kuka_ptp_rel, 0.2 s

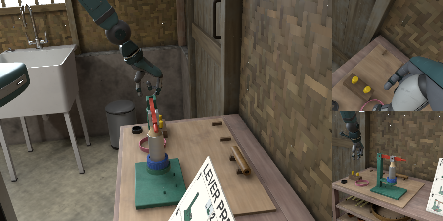R joints -26 35 113 6 13, 522 249 188, -21 5 -98, 95 26 -19, 20, tips 15 22 124, 15 71 125, 6 43 74. Torso joints 750. Base. Camera 761 -727 584, -16 89 -42, 99 15 -7

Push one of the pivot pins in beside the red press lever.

PTP_REL {A1 -1.27, A2 1.11, A3 0.64, A4 -4.34, A5 -6.65}
GRIP(20.0)
